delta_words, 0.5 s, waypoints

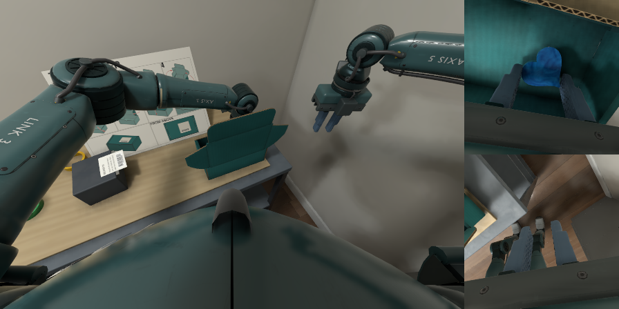R 260 343 369, -1 100 1, 100 1 1, 26. L 29 468 383, 1 100 0, 92 -1 40, 50. Base. Head 0 52. Camera 510, 0 79 62, 100 0 0

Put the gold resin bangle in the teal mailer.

R right 0 tipaway 0 L down 13 open 15 B500500500 E499499
